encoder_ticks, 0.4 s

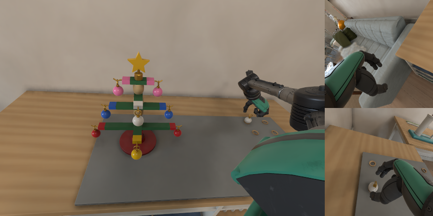R joints 79 84 -92 47 62 -74 125, 287 -850 84, 16 -24 -96, -83 -56 0, 49, tips 15 15 125, 24 79 125, 6 79 126, -10 40 66, -21 39 60. L joints 70 77 -58 116 52 -81 66, 519 363 185, 0 1 -100, -88 -47 0, 48, tips 15 -15 124, 24 -78 125, 6 -78 125, -10 -40 66, -21 -39 60. Torso joints 219. Base. Head -40 30. Camera 138 -59 524, 58 -56 -59, -64 -77 10
2947,3009,1003,2582,2752,1204,3467,49,15,15,125,24,79,125,6,79,126,-10,40,66,-21,39,60,2847,2920,1389,3365,2643,1127,2798,48,15,-15,124,24,-78,125,6,-78,125,-10,-40,66,-21,-39,60,219,0,0,2048,1593,2388

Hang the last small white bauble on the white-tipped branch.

2940,3002,999,2574,2751,1210,3474,48,15,15,125,24,79,125,6,79,126,-10,41,66,-21,39,60,2847,2920,1389,3365,2643,1127,2798,48,15,-15,124,24,-78,125,6,-78,125,-10,-40,66,-21,-39,59,219,0,0,2048,1593,2388
